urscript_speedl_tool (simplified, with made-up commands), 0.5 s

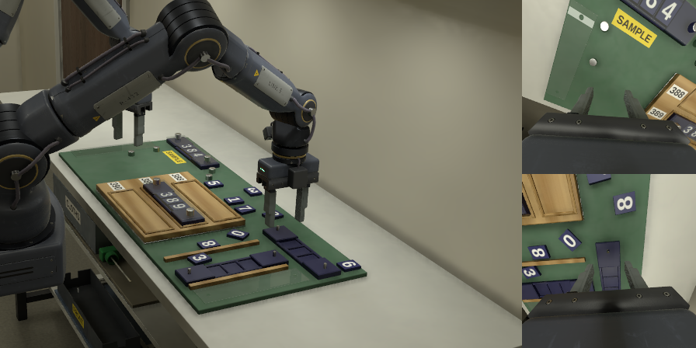R 84 668 1486, 0 100 0, 87 0 49, 56. L -272 650 1853, 0 100 -1, 79 -1 -62, 57. Base. Camera 726, 2 36 93, 100 -6 0

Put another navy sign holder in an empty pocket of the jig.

right: speedl(in_tool([0.001, 0.000, 0.000, 0.00, 0.00, 0.00]), a=5)
right: rq_move(124)
left: speedl(in_tool([0.070, -0.163, 0.033, 0.00, -0.01, 0.64]), a=5)
left: rq_move(124)
set_base([0.000, 0.000, 0.000])
